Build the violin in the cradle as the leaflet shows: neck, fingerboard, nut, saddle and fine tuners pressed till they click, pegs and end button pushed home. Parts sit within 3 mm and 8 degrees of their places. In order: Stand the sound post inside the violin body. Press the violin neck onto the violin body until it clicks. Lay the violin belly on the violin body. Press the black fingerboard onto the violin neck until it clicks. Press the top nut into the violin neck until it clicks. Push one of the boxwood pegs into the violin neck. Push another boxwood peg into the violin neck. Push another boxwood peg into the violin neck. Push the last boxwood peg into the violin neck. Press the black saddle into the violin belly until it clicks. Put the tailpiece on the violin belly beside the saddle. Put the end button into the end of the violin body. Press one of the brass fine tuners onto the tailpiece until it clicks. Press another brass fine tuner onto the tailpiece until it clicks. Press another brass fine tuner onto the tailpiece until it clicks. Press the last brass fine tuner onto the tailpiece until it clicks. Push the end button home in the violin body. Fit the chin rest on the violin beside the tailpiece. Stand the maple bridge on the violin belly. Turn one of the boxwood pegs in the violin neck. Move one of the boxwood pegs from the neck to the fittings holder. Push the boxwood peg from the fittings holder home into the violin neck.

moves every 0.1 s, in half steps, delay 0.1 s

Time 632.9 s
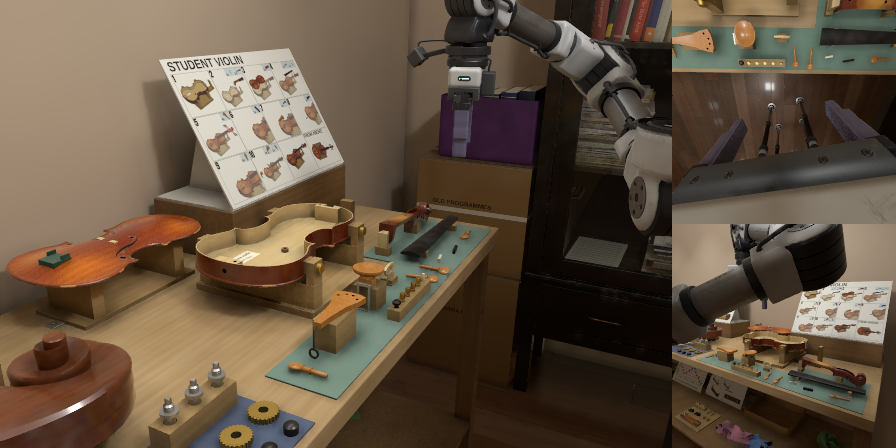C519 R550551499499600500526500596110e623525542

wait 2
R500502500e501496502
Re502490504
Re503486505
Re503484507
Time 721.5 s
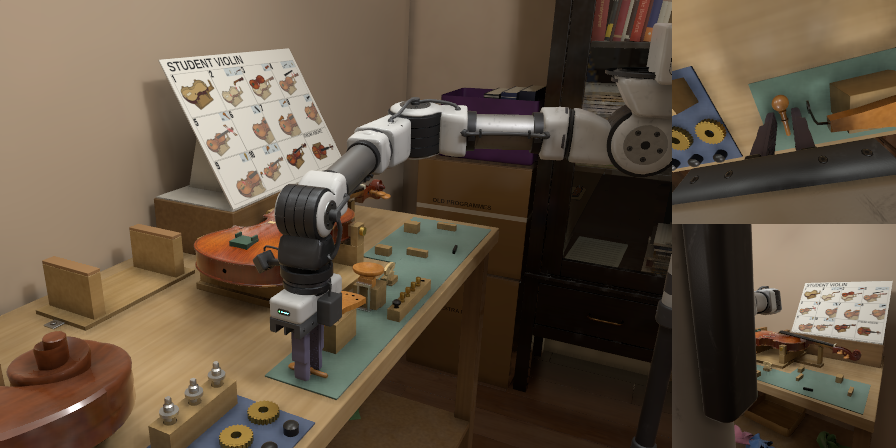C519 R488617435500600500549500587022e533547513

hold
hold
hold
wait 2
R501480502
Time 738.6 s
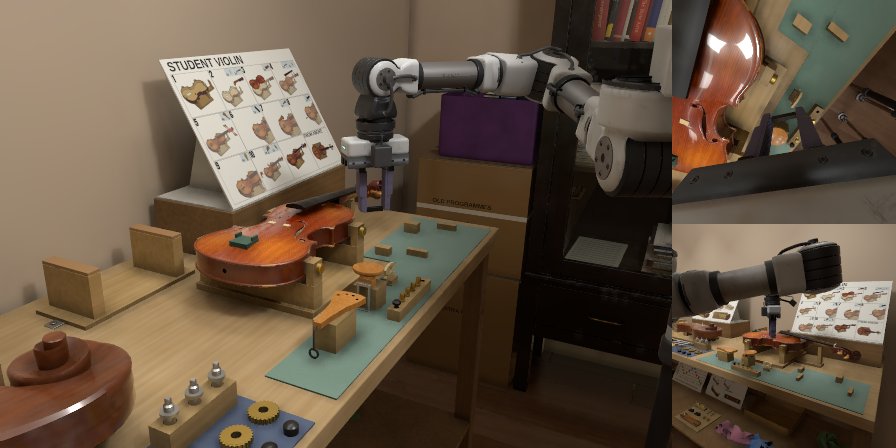C519 R515583514500600500597500525033e600528545

B502542500
B502540501
B501538501
B501536501
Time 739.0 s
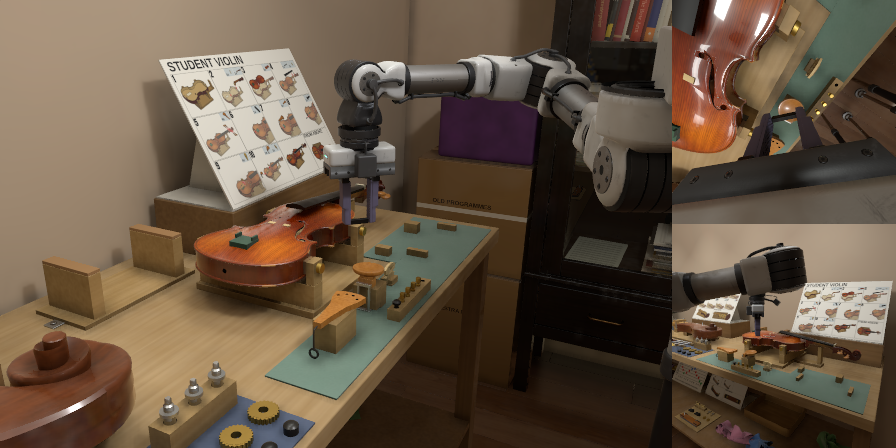C519 R507583497500600500597500526033e592528528

B502533501
B502529501
B501524500
B501520500
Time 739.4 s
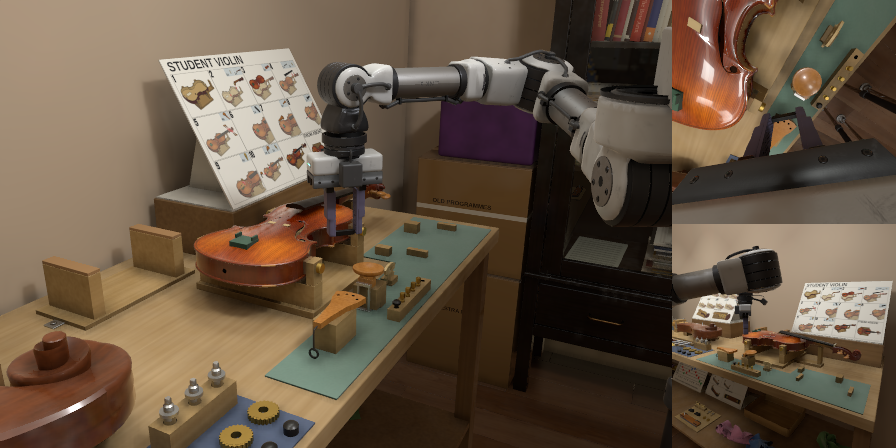C519 R501583483500600500597500526033e586528515

B501516500
B500511500
B500506500
hold
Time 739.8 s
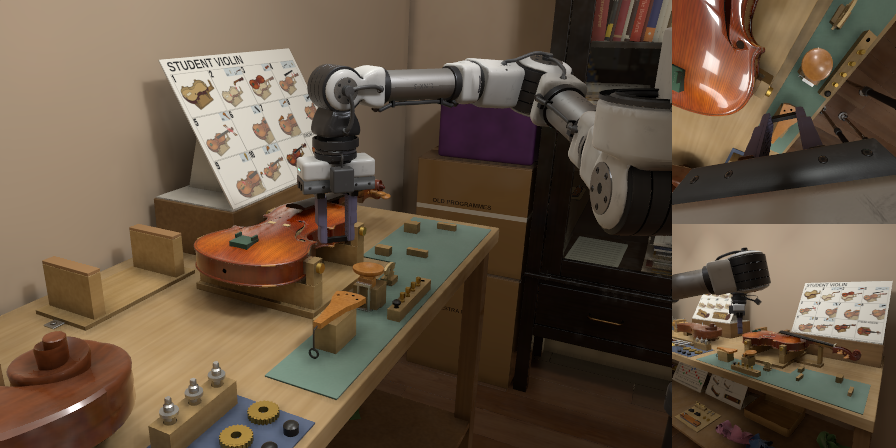C519 R498583476500600500597500526033e583528508

hold
hold
hold
R485500501500506500500
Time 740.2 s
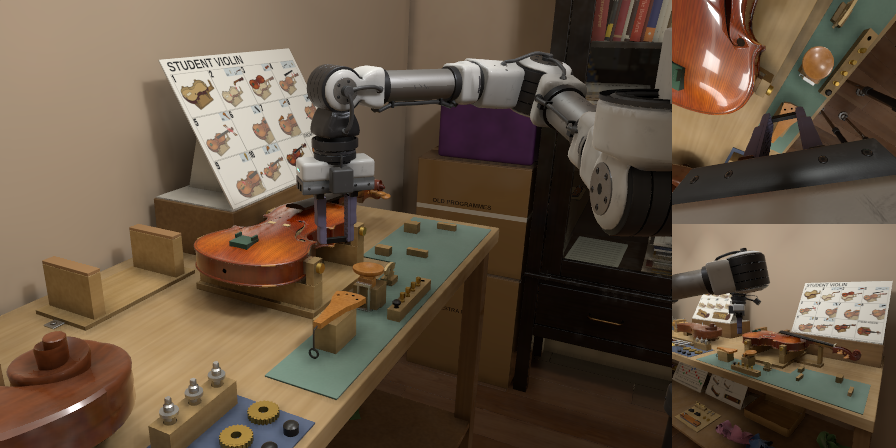C519 R498583476500600500597500526033e583528508

R463502502500514500500
R438496500500526500500
R419486501501538502500
R406482502501544502500
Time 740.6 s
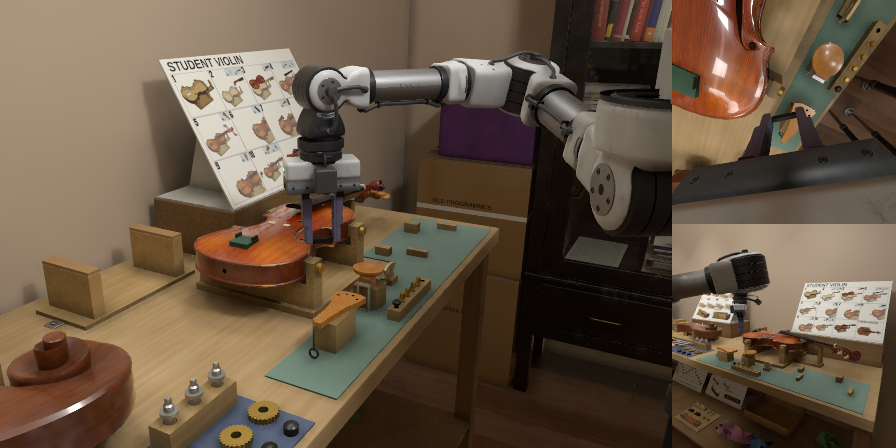C519 R491583476501600500599500515033e576527507

R402486504501548502500
R400494503501548502500
R402504502501548502500
R413518503501544502500
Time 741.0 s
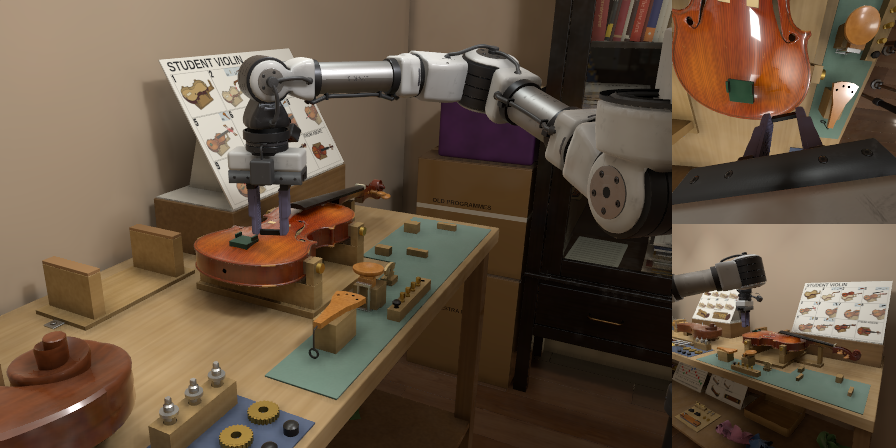C519 R470580477500600500598500481033e557525502

R430532502501538502500
R454532502501528502500
R478526501503518501500
R494516501
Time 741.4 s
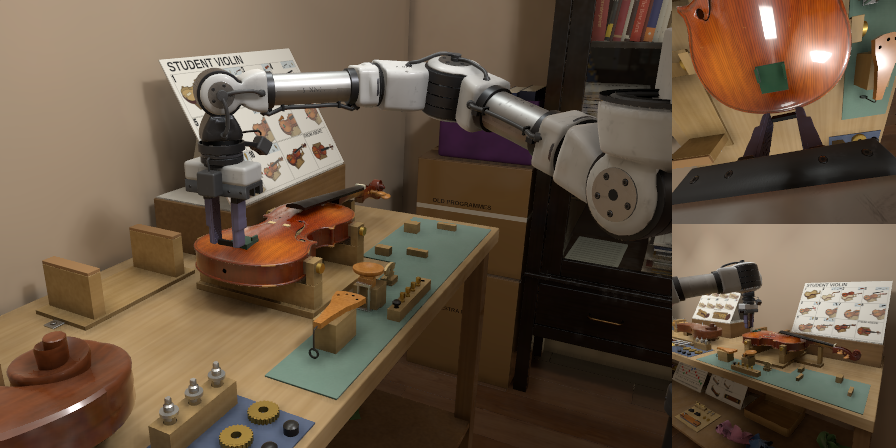C519 R455585477500600500589500454033e544527496

R497506499500502500500
hold
R500500500
hold
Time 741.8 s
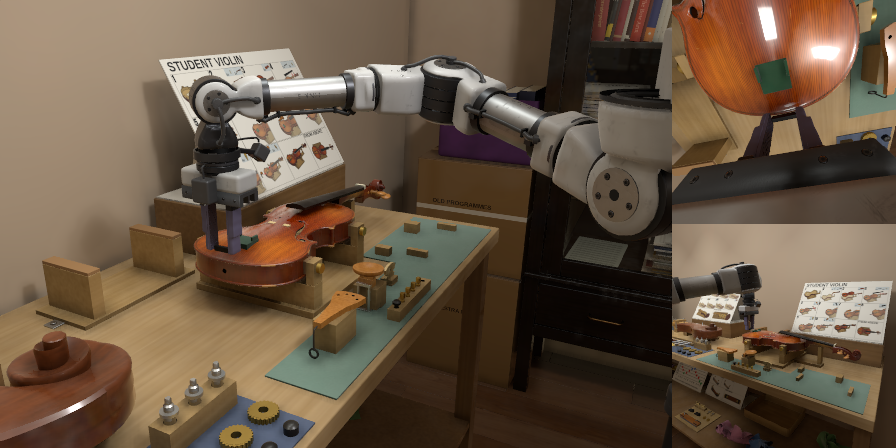C519 R454587477500600501587501451033e543528495

R500508500
R500518500498500501500
R500522500
R501518502
R500516500
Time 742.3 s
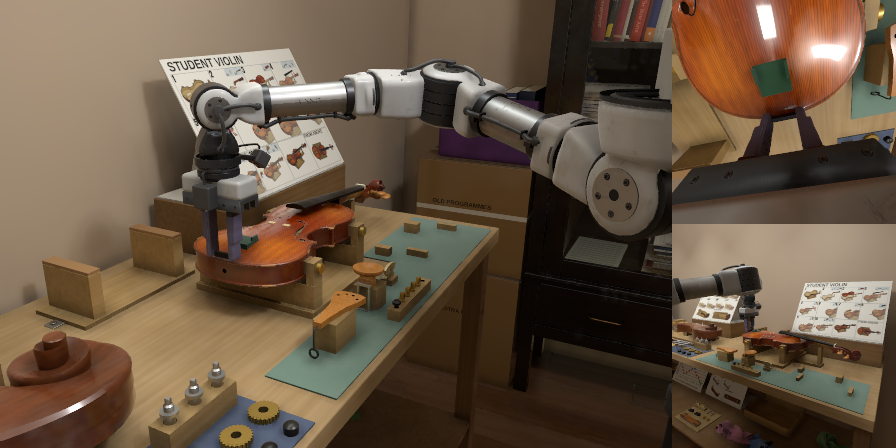C519 R454590477499600500587500451033e543530496

R500520500
R500522500
R500518500
R500508500
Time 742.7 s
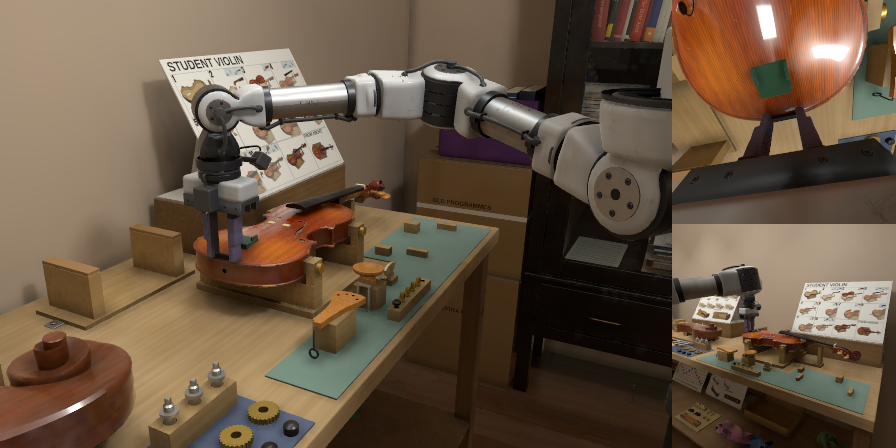C519 R454590477499600500587501451033e543530496

R500500500
R500498500
hold
hold
R499498498
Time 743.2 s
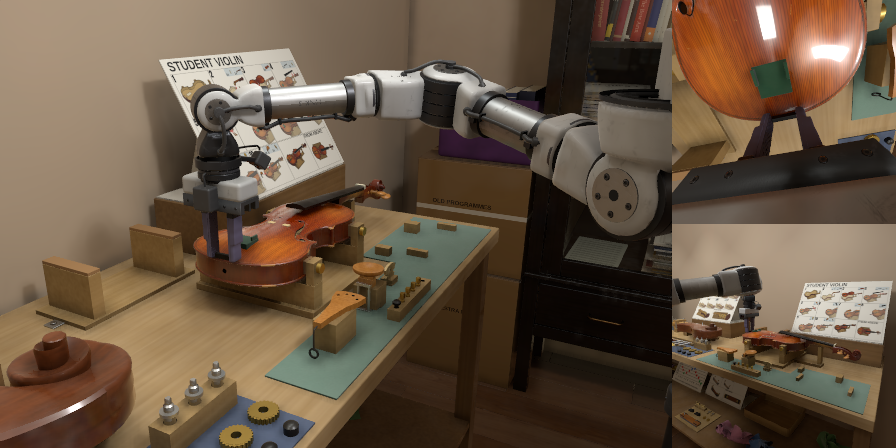C519 R454590477499600500587501451033e543530496

hold
R499498498
hold
R499498498
hold
hold
hold
R499500498500500500510
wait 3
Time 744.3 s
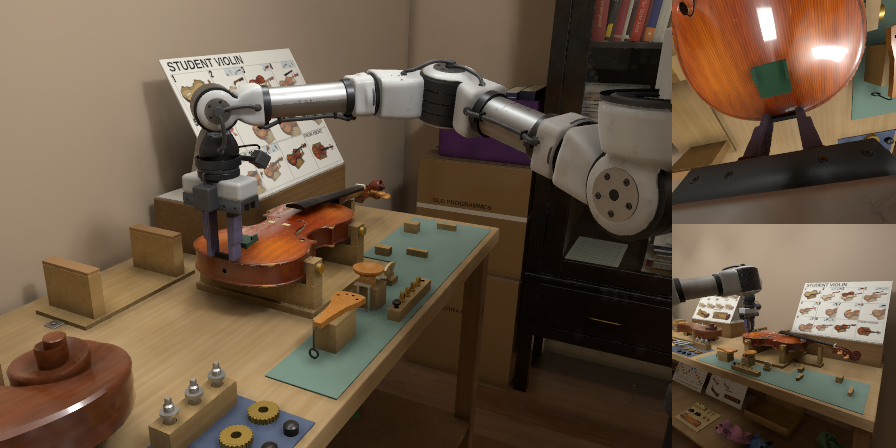C519 R454590477500600500587501451033e543530496

R500498500
R502484499
R507470497500500500489
R531468481
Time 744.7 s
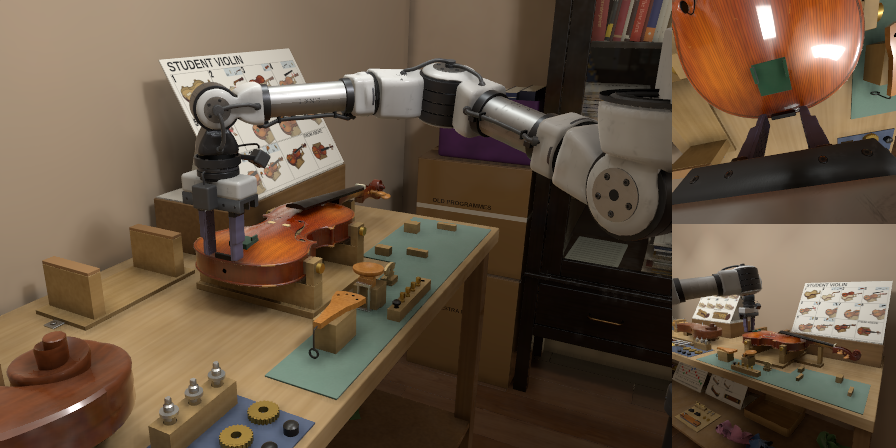C519 R454589477499600500587500451043e543529496

R554474465
R571486453
R577494448
R583506445
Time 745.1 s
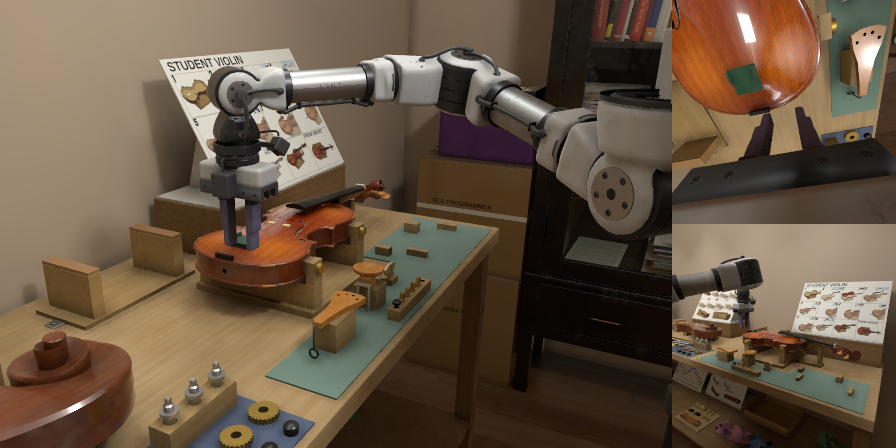C519 R464583470499600500587501451032e551525499

R583514445
R579522447
R576532451
R566542458
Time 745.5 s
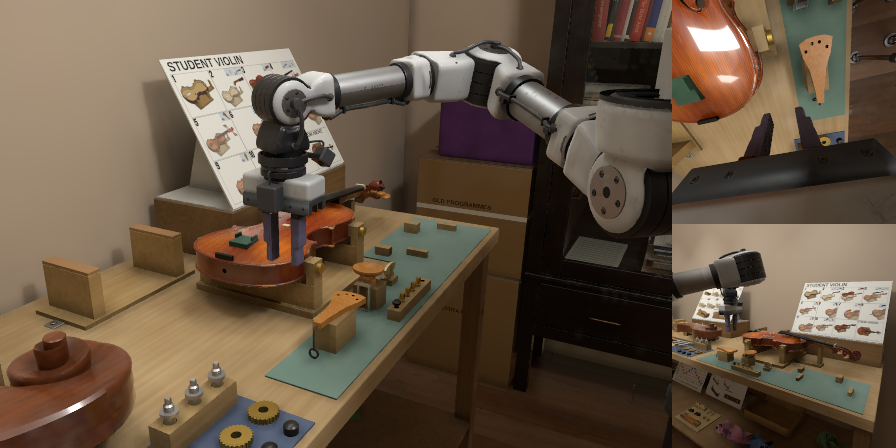C519 R482586459499600501587501451032e561523502

R551546467
R532538478
R516528488
R506514495
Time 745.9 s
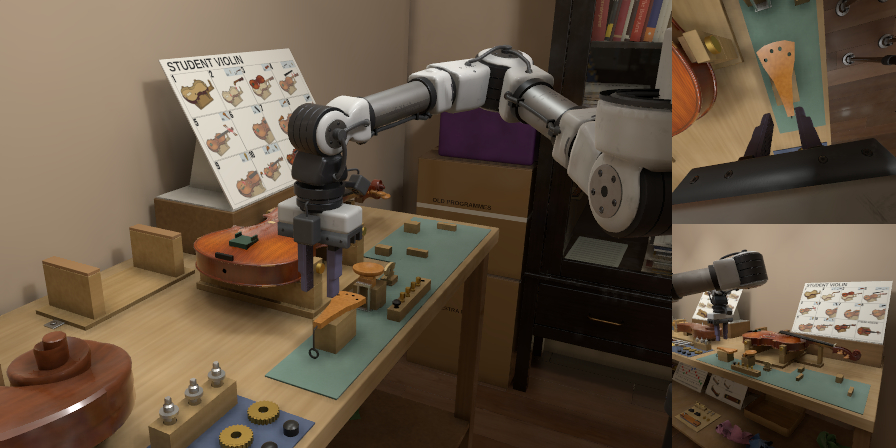C519 R493595452499600500587501451032e566525504

hold
R500500500
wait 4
R501502502
hold
hold
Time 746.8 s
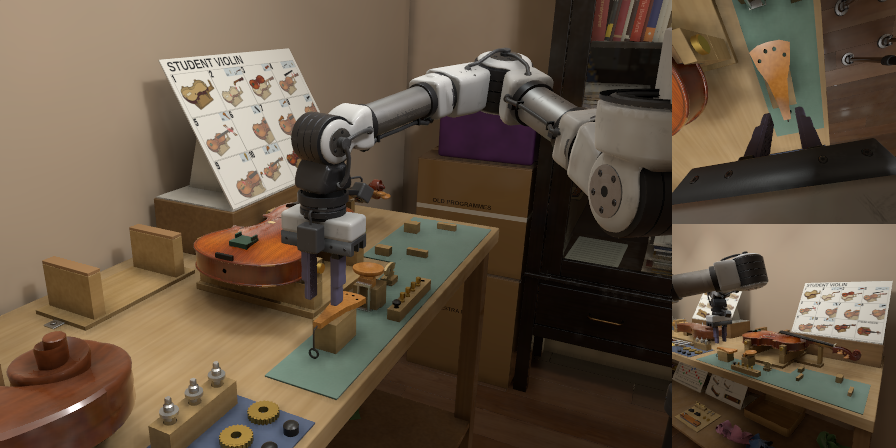C519 R494597451499600500587501451032e566526505

hold
R500518500
R502536499
R502540499
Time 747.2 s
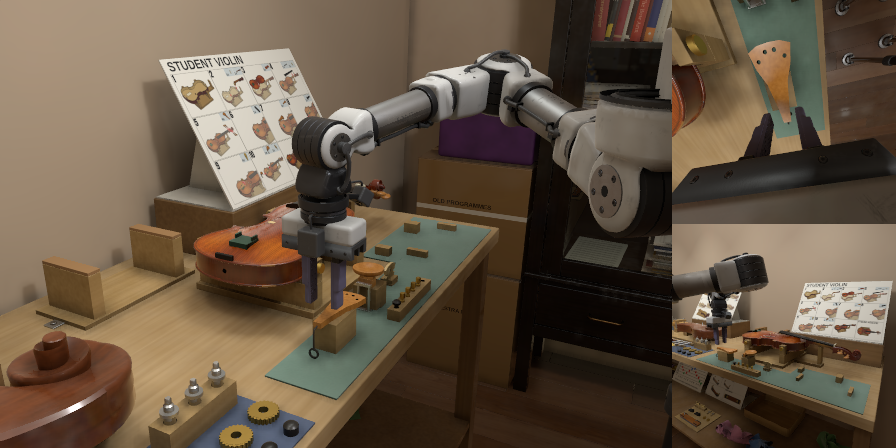C519 R494599452500600500587501451032e566526505

R499530498
R500516500
R500506500
hold
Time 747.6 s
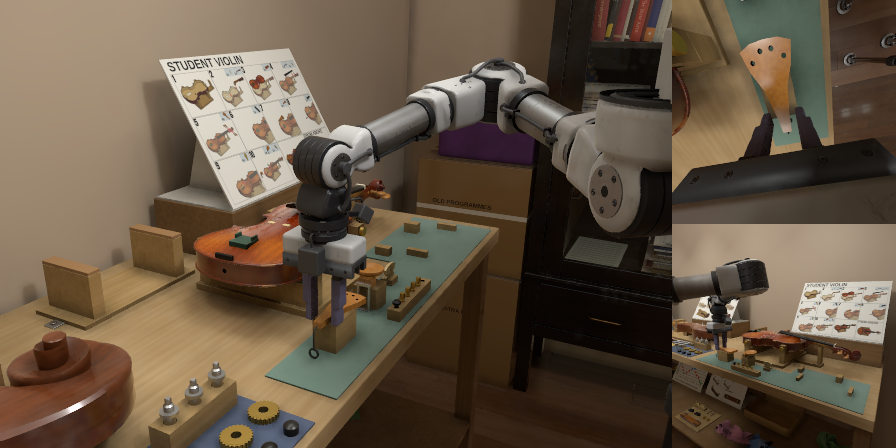C519 R494605451500600500587500451032e565530505

R500500500500500500468
hold
hold
hold
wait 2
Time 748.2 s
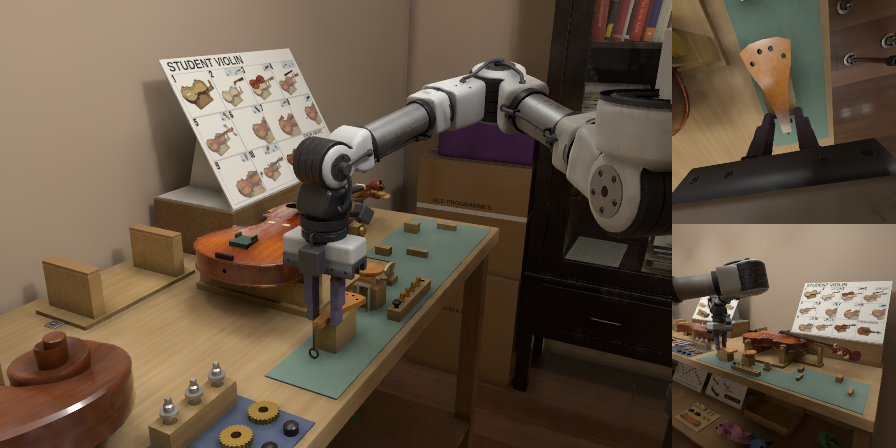C519 R494605451500600500587500451020e565530505

hold
hold
R498482501
R496462502
R491436509502500504500
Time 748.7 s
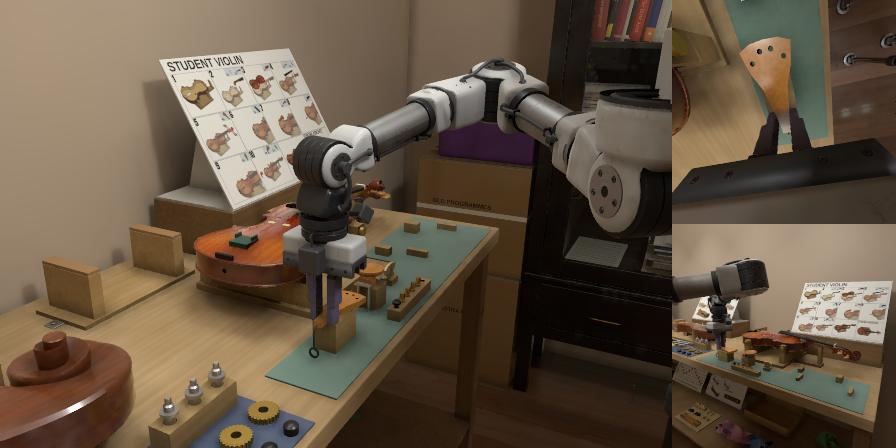C519 R494604451499600500587501451017e565529505

R479422517503500505500
R459422530505500506500
R441432543505500506500
R426452555503500507500
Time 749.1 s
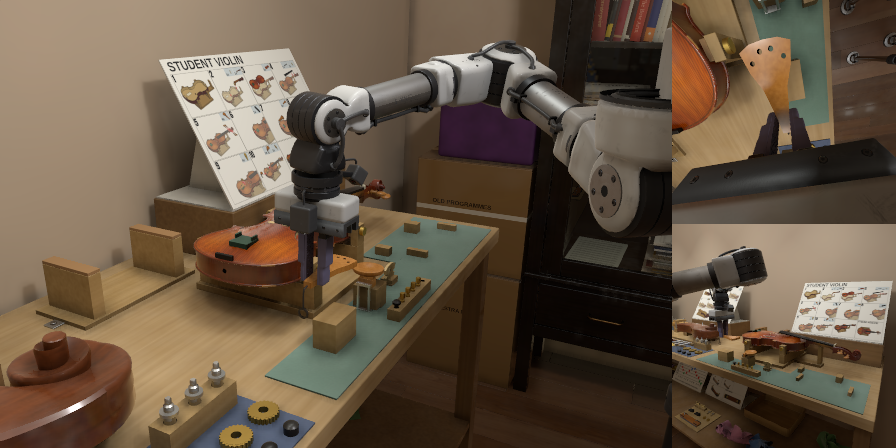C519 R489588455496600502587505451017e566522504

R418470561504500509500
R416486566506502508500
R417496568506500508500
R423506565506500508500
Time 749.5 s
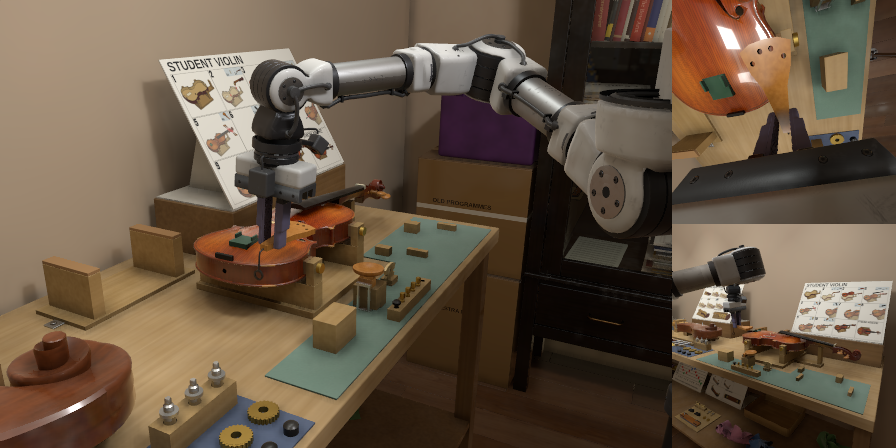C519 R472580468491599505587510451017e560521501

R433514560506500508500
R452514545503500507500
R472510529503500505500
R487506515
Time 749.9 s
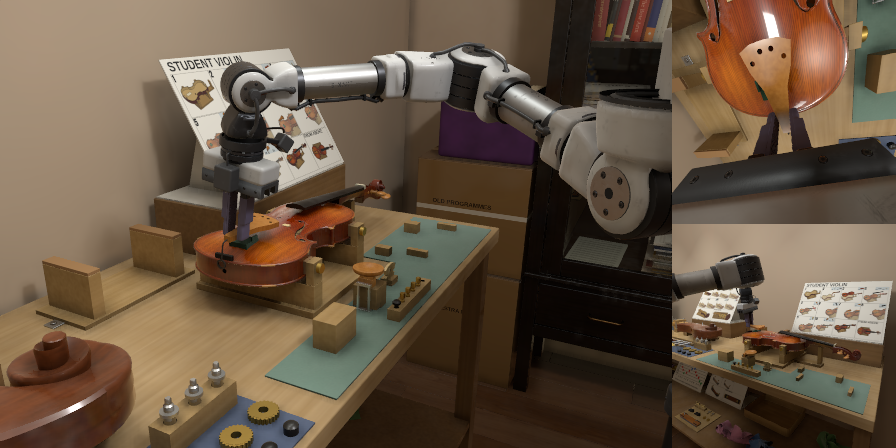C519 R458582480486599508586516452017e553524500

hold
hold
hold
R503502505
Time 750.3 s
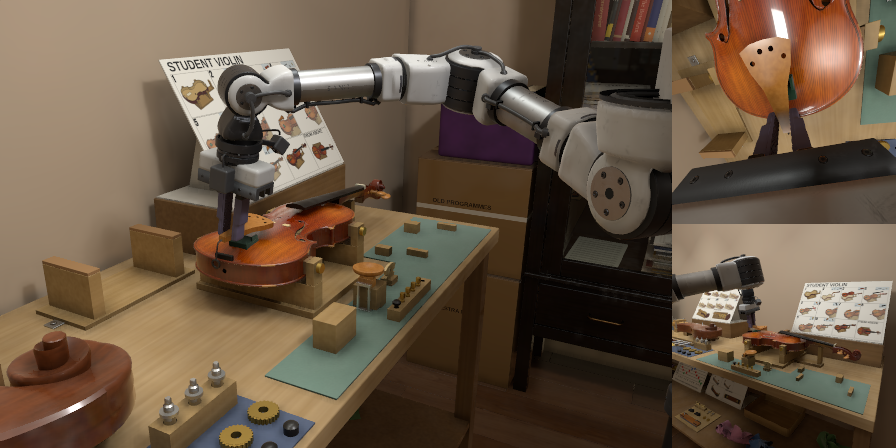C519 R456583482485598509586518452017e553525500

R506506508
R504508505
R501508502
R502508499
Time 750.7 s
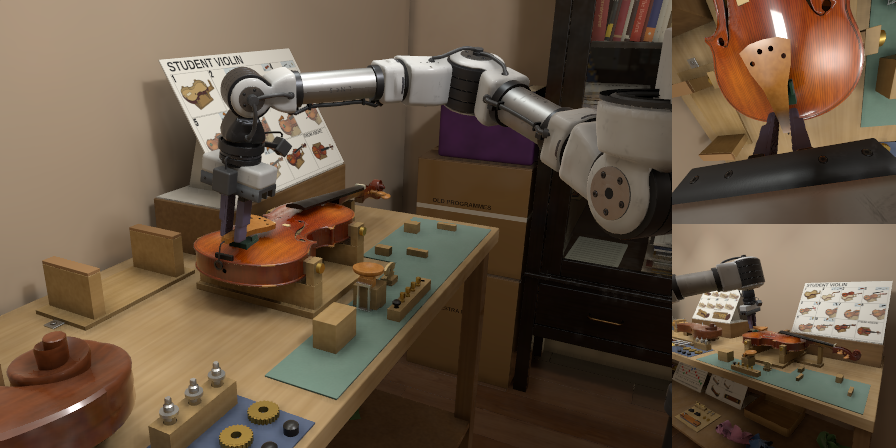C519 R457584483485598509586518452017e554525500

R504506498498500496500
R502504499495500489500
R500504500490500483500
R498506501489500481500
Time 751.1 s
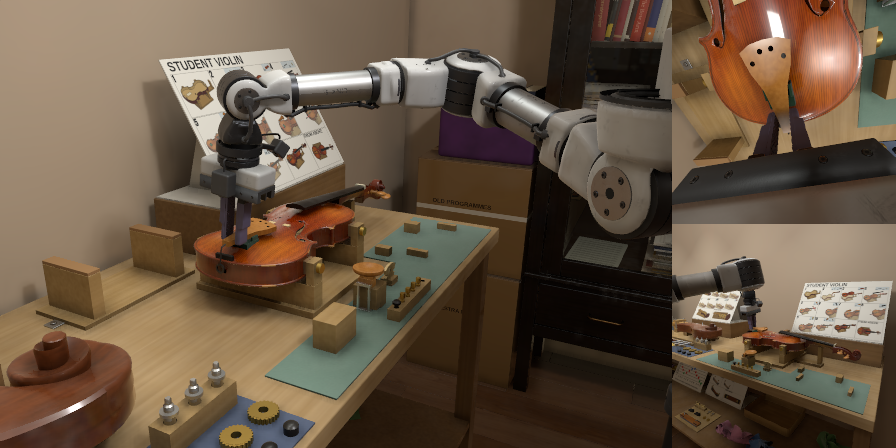C519 R457585483490599506586512451017e552526500

R498506501492500484500
R499504498495500489500
R498500496498500496510
hold
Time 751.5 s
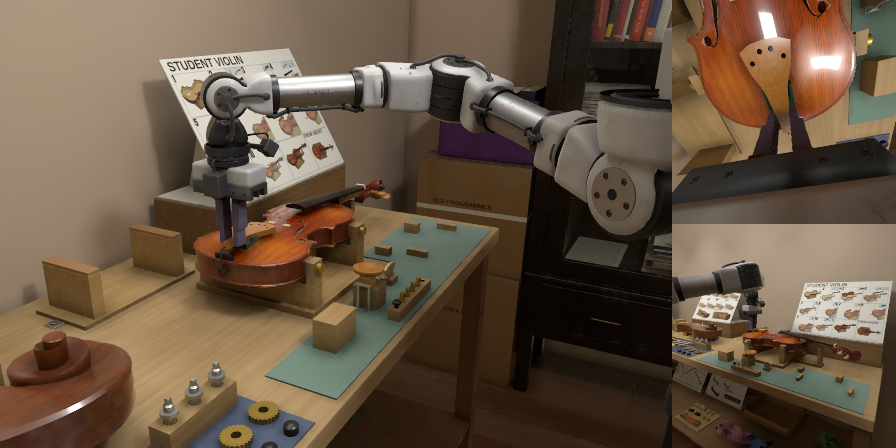C519 R457586482500600500587500451017e547528497

hold
hold
hold
hold
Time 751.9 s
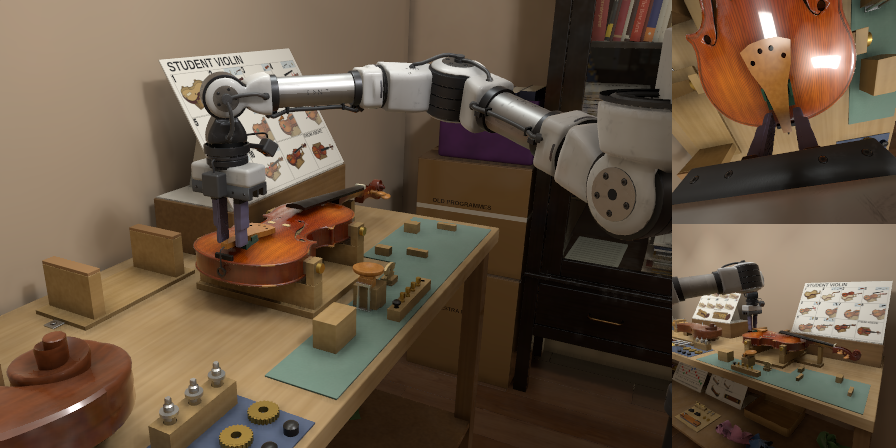C519 R457586482500600501587501451027e546528497

hold
hold
R504484500
R513466498496500502500
R540454496489500505500
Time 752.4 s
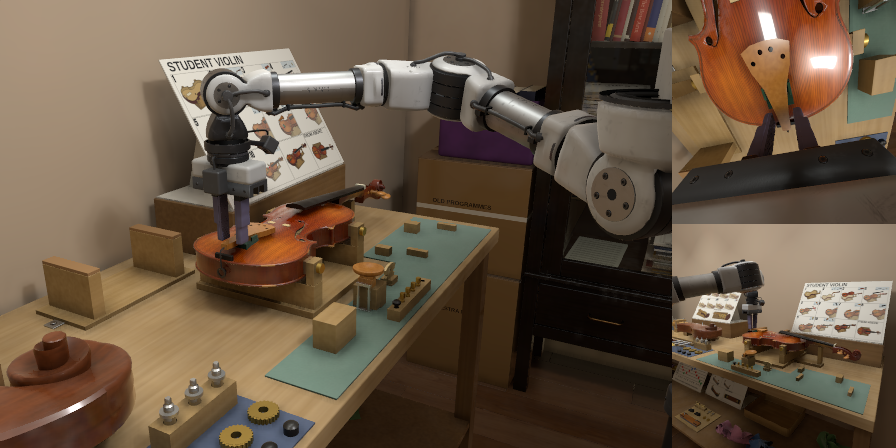C519 R457584482499600500587501451027e547527497

R572454493481500511500
R593462491476500514500
R601470490474500515500
R605480488474500515500
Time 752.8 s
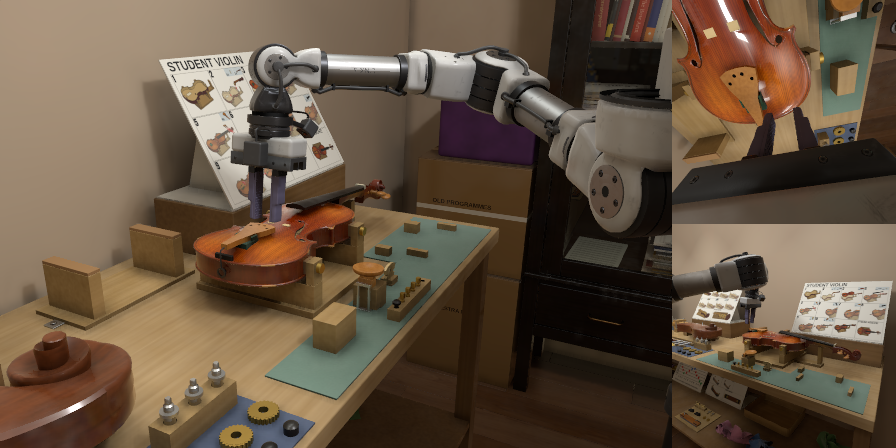C519 R473575481491599486587501451027e564526504

R608490489474500515500
R608504489473498513500
R605516488473498513500
R600530488473500513500
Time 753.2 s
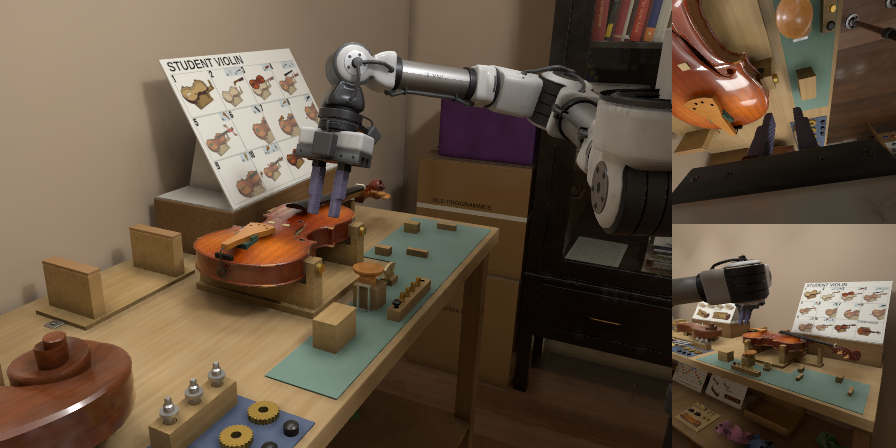C519 R496574479481593468587501451027e592534509

R594544489473500513500
R582562490472498515500
R569576492474498515500
R549582492475500512500
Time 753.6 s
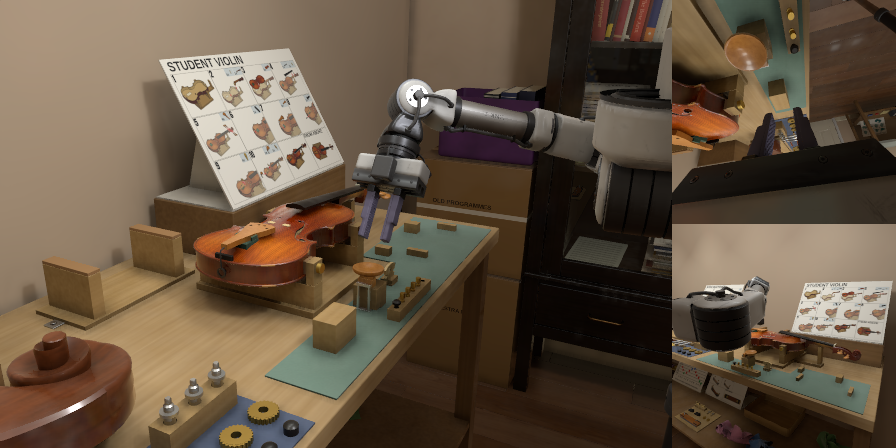C519 R515585477471582451587501451027e618553505

R534578493478500510500
R520560495485500510500
R510540498489500505500
R504520498
